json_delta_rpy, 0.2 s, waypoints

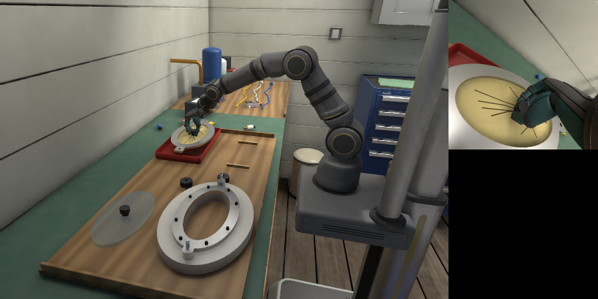R 599 -140 69, 0 -2 -100, 92 -40 1, 17, tips 13 24 104, 18 53 105, 4 54 105. Base. Camera 214 905 516, 22 -88 -42, -97 -25 1

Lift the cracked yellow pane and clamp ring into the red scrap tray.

{"arm": {"position": {"x": 0.0, "y": 2.1, "z": -21.4}, "rotation": {"roll": 0.0, "pitch": 0.1, "yaw": 0.5}, "grip": 0.03, "thumb": {"thumb_x": 1.5, "thumb_y": 19.3, "thumb_z": -6.3}, "index": {"index_x": -0.4, "index_y": -11.1, "index_z": -3.2}, "middle": {"middle_x": 0.3, "middle_y": -7.6, "middle_z": -3.5}}, "base": {"forward": 0.1, "left": 0.0, "turn_left": 0.0}}
